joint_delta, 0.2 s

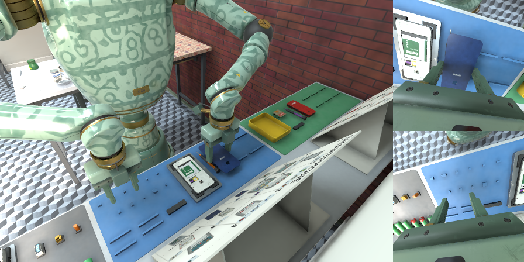R joints 79 44 -100 107 96 -87 94, 420 -195 71, 1 0 -100, 1 100 0, 50. L joints 70 27 -93 93 94 -93 98, 440 106 39, 0 1 -100, 0 100 1, 68. Torso joints 370. Base. Camera 793 -236 542, -62 45 -64, 59 80 -1

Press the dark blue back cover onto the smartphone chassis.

L503413496445505489535497 B500500500
